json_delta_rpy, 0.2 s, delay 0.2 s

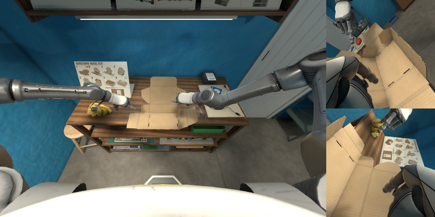R 604 -122 988, 52 -4 -85, 22 97 8, 72, tips 9 -10 133, 16 111 135, 6 47 80, -11 44 71. L 567 247 961, 19 -2 -98, -5 100 -3, 73, tips 9 10 133, 16 -112 134, 7 -47 80, -11 -43 71. Base. Head 0 52. Camera 132 0 1543, 61 0 -79, 0 -100 0

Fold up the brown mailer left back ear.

{"right": {"position": {"x": -3.7, "y": 28.7, "z": -25.4}, "rotation": {"roll": -0.5, "pitch": 1.4, "yaw": 2.0}}, "left": {"position": {"x": 0.0, "y": 0.4, "z": -0.1}, "rotation": {"roll": 0.0, "pitch": 0.2, "yaw": 0.0}, "grip": 0.70}}
